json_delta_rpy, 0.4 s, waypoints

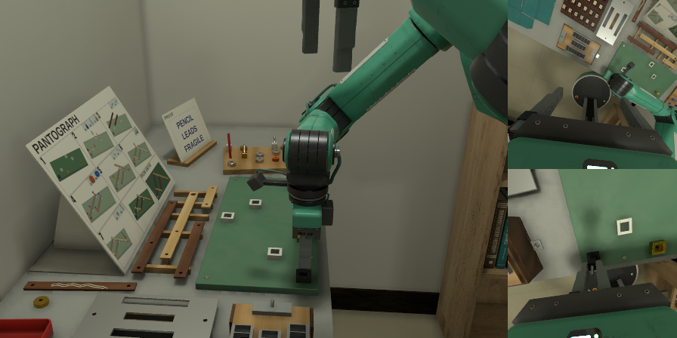R 466 -48 844, 0 -1 -100, -30 -95 1, 15. L 493 75 1237, 0 0 -100, 0 -100 0, 110. Base. Camera 723 698 1361, -20 -90 -40, -98 21 0

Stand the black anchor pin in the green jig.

{"right": {"position": {"x": 0.1, "y": -4.1, "z": -7.1}, "grip": 0.00}, "left": {"position": {"x": -0.2, "y": -0.4, "z": 0.1}}, "base": {"forward": 0.1, "left": 0.0, "turn_left": 0.0}}
